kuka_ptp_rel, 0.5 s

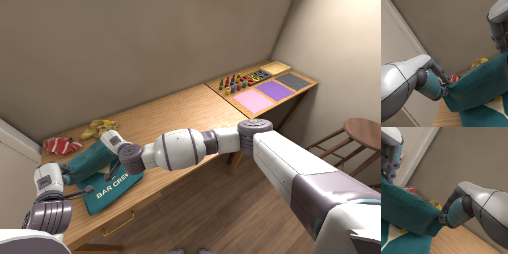R joints 68 7 -99 107 -13 -59 82, 490 374 985, 41 41 -81, 57 58 58, 1, tips 26 43 153, 25 66 155, 7 61 155. L joints -31 13 25 143 -24 -53 50, 342 522 988, 41 41 -82, -58 -57 -58, 0, tips 20 -46 153, 39 -61 154, 5 -62 155. Torso joints 567. Base. Head 0 49. Camera 107 1 1545, 66 0 -75, 0 -100 0

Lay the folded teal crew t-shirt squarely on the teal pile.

R: PTP_REL {A1 -3.03, A2 3.66, A3 -1.76, A4 3.00, A5 -8.21, A6 0.02, A7 2.31}
R: GRIP(0.0)
L: PTP_REL {A1 -5.36, A2 -0.10, A3 -6.32, A4 -0.63, A5 -14.60, A6 3.61, A7 12.78}
SET_torso({t1 -2.9})
